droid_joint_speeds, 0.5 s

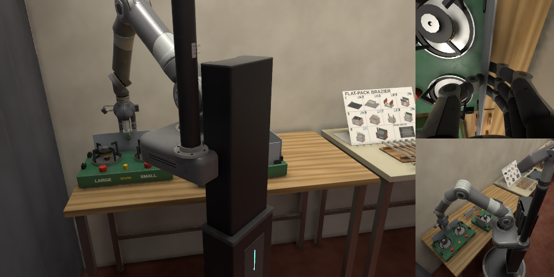R joints 0 42 -12 100 -1 36 14, 644 -113 146, 11 -8 -99, 78 -61 14, 0, tips 0 -11 175, 30 10 178, 0 9 177, -30 8 177. Torso joints 908. Base. Camera -588 674 656, 63 -69 -36, -75 -66 -3

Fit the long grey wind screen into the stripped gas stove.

[0.00, 0.00, 0.00, 0.00, 0.00, 0.00, 0.00, 0.97, 0.000, -0.042, 0.018, 0.000, 0.028, 0.010, 0.000, 0.025, 0.009, 0.000, 0.027, 0.011, 0.000, 0.000, 0.000, 0.000]
